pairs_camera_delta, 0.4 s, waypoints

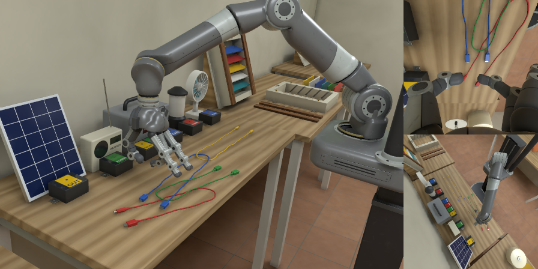R -162 85 1155, -7 95 29, 88 20 -44, 27, tips 0 -27 158, 30 124 157, 0 24 160, -30 124 157. Base. Camera 646, 9 -92 -37

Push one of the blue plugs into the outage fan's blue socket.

position x=-13 y=+41 z=+5 rotation rx=-0.1 ry=-0.2 rz=+0.4 thumb thumb_x=+0 thumb_y=+0 thumb_z=+0 index index_x=+0 index_y=+0 index_z=-1 middle middle_x=+0 middle_y=+1 middle_z=+0 ring ring_x=+0 ring_y=+0 ring_z=-1 | base forward=+0 left=+0 turn_left=+0.0
